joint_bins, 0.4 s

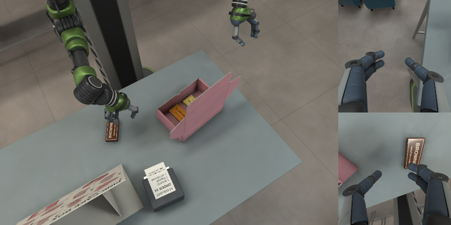R joints 18 -10 107 38 -88 107, 409 -255 94, -4 1 -100, -54 -84 2, 57, tips 0 -37 145, 12 36 146, -12 37 146. L joints 33 -4 108 41 -101 48, 491 369 161, 53 12 -84, -8 -98 -19, 45, tips 0 32 146, 12 -30 147, -12 -30 147. Torso joints 728. Base. Camera 927 -395 1004, -40 28 -87, 64 77 -4

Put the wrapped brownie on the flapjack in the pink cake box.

154 127 123 127 125 117 115 128 128 128 128 128 128 128 128 128 128 128 128 128 128 128 91 128 128 128 128 128 128 128 128 128 128 128 128 128
